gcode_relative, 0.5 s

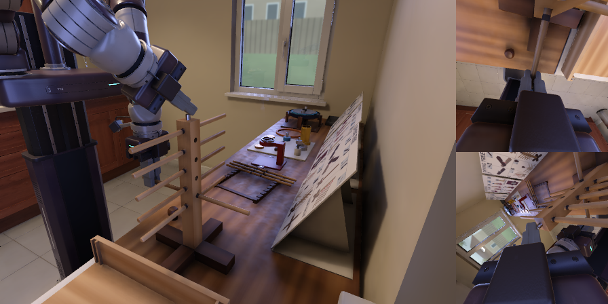R 596 -77 370, 4 80 -59, -28 -56 -78, 0. L 469 -79 169, -1 0 -100, 5 -100 0, 9. Base. Camera 921 -453 469, -49 79 -37, 85 53 2

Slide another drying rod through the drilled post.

T1 G91 G1 X0.0 Y0.0 Z0.0 A0.0 B0.0 C0.0 S0.3
T2 G91 G1 X1.4 Y-0.2 Z0.2 A0.0 B0.1 C-0.2 S23.7
